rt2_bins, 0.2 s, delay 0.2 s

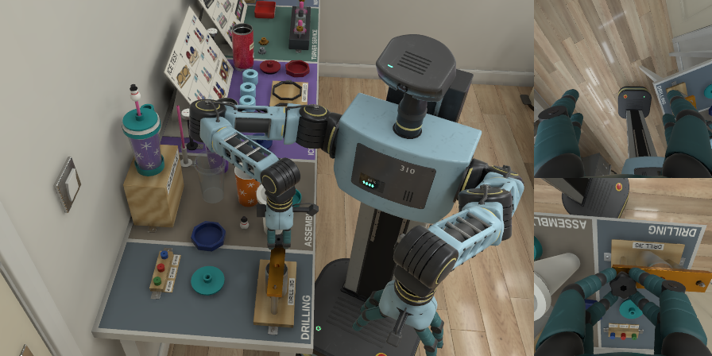R 338 -194 150, 0 0 -100, 88 48 0, 16, tips 19 -16 131, 19 16 131, -19 17 131, -19 -15 131. L 569 154 366, 0 0 -100, 0 -100 0, 112, tips 19 66 131, 19 -66 131, -19 -66 131, -19 66 131. Base. Camera 1066 170 1192, -62 -34 -71, -48 88 0

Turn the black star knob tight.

0 127 128 128 128 128 45 255 128 128 127 128 127 127 128 127 128 128 130 127 128 128 128 128 128 128 0 128 128 128 128 128 128 128 128 128 128 128 128 128 128 128
